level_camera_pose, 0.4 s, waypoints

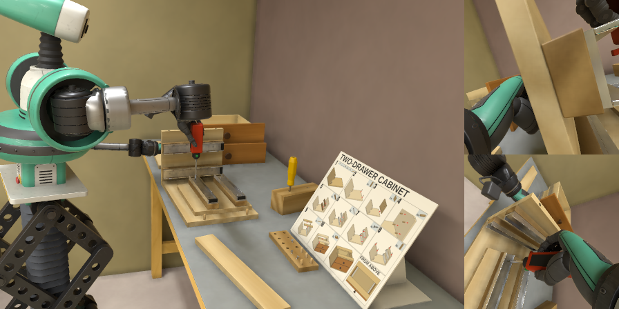R -123 443 1553, 41 91 2, -7 1 100, 35, tips 7 17 124, 20 66 124, 4 69 125, -12 72 121, -29 66 109. L -150 557 1718, 75 65 10, -52 68 -51, 10, tips 17 -29 106, 18 -65 108, 7 -44 74, -10 -40 66, -21 -39 60. Base. Camera 646, 2 30 95, 100 -5 0
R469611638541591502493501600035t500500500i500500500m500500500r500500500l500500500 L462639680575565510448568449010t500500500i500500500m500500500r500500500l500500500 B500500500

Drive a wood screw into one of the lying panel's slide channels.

R470614637540592500495503600021t512547482i499478492m501487496r501493499l502498500 L463640680575565510448568449010t500501500l500500499
